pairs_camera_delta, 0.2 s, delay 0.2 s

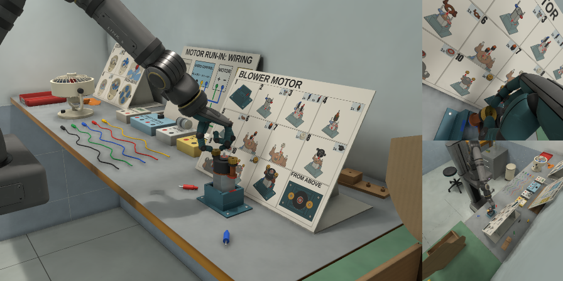R 11 26 894, 1 95 31, 97 -8 24, 8, tips 12 25 90, 15 53 92, 6 38 54. Base. Camera 411, -1 -95 -30

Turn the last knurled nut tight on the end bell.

position x=+0 y=+1 z=+0 rotation rx=-0.1 ry=+7.1 rz=+2.2 grip=-8 thumb thumb_x=+7 thumb_y=+19 thumb_z=-10 index index_x=+4 index_y=-18 index_z=-11 middle middle_x=+0 middle_y=+0 middle_z=-1 | base forward=+0 left=+0 turn_left=+0.0
